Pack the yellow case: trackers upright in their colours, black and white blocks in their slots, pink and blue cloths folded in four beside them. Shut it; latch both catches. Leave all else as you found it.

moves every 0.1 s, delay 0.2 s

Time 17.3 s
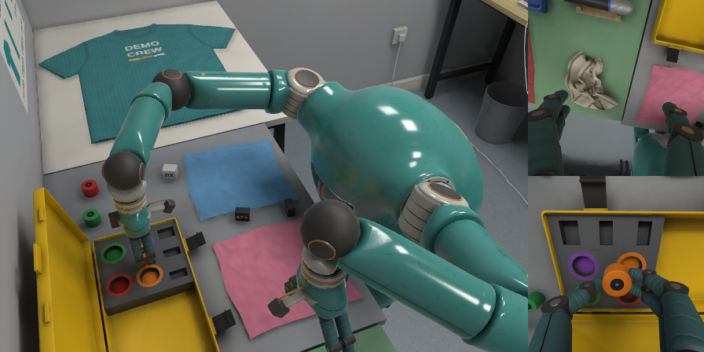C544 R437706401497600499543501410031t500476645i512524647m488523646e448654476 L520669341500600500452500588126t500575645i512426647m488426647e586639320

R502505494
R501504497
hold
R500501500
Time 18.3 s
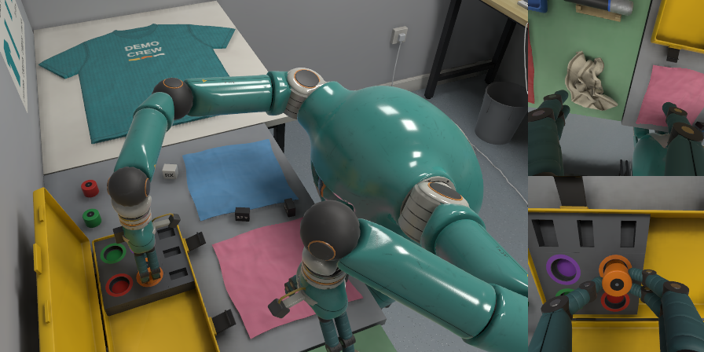C544 R439710397497600499543500410031t500476645i512524647m488523646e449655473 L519669341500600500452500588126t500575645i512426647m488426647e586639320

R499505501
R499506501
R499507500
R500507500
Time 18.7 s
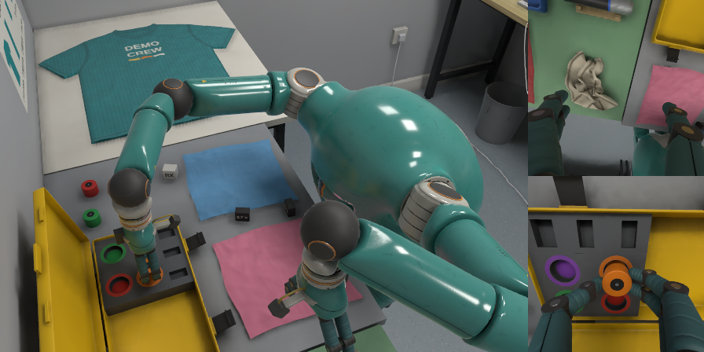C544 R439711397497600499543500410031t500476645i512524647m488523646e449656473 L519669341500600500452500588126t500575645i512426647m488426647e586639320

R500507500
R500506501
R500505500
R500503500
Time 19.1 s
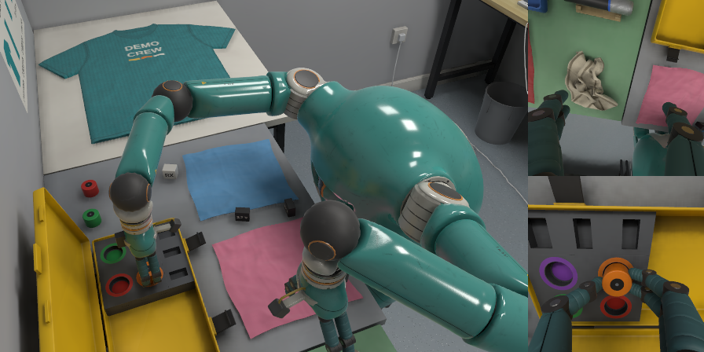C544 R439714397497600499543500410031t500476645i512524647m488523646e448658474 L520669341500600500452500588126t500575645i512426647m488426647e586639320

R500502500
hold
hold
R499502500t500508498i500494499m500495499
R499503500t500501500i500499500m500499500
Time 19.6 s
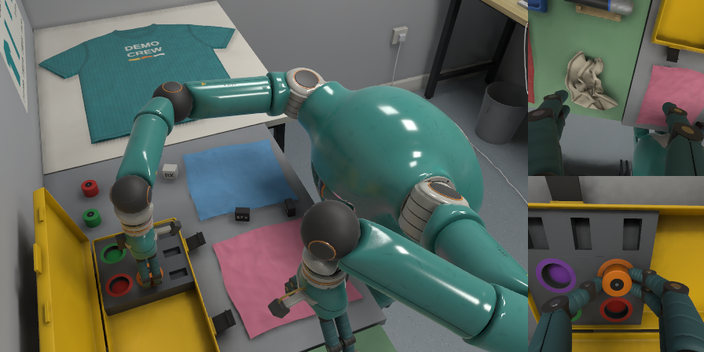C544 R439715398497600498543500410031t500476645i512524646m488523646e448658474 L520669341500600500452500588126t500575645i512426647m488426647e586639320

Rt500498500i500501500m500501500
R500504500t500497500i500503500m500503500
Rt500496500i500505500m500504500
Rt500492500i500510500m500508500
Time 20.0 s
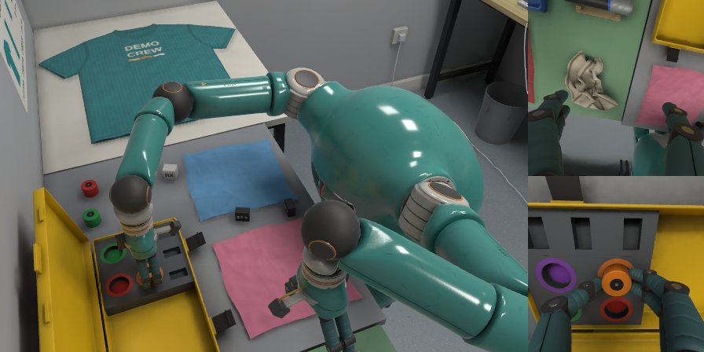C544 R439715398497600498543500410034t500474645i512525646m488525646e448658474 L520669341500600500452500588126t500575645i512426647m488426647e586639320

Rt500487500i500514501m500510500
Rt500487500i500514501
Rt500489500i500513501
Ri500512501
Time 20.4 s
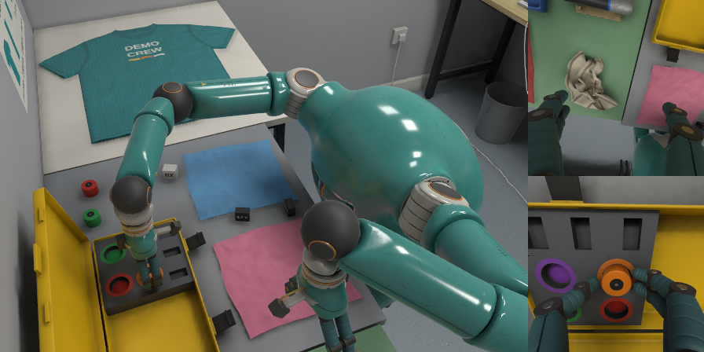C544 R439715398497600498543500410053t500463645i512532646m488534646e448658474 L520669341500600500452500588126t500575645i512426647m488426647e586639320

hold
R500501499t500502500i500500501m500498500
R500498500t500509499i500493500m500494499
R500493500t500515498i500488499m500490498
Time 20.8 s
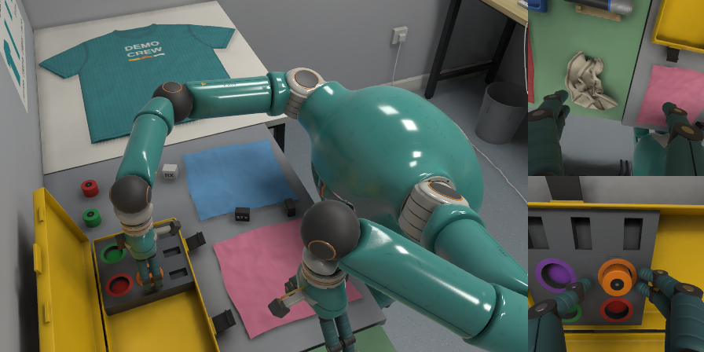C544 R439715398497600498543500410062t500458645i512538646m488536646e448658474 L520669341500600500452500588126t500575645i512426647m488426647e586639320

R499489501t500515498i500488498m500490498
R497486504t500497501i500504501m500506501
R494486508t500492502m500509502
R489489514
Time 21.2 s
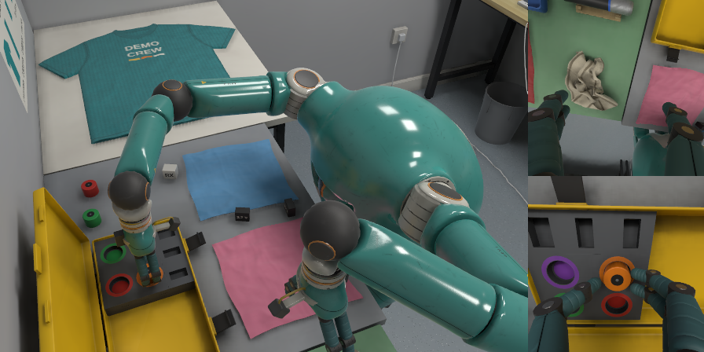C544 R438711398497600499543500410040t500471644i512528645m488528645e448656474 L520669341500600500452500588126t500575645i512426647m488426647e586639320

R484492520
R480494525
R478496528
R477498530500500501500
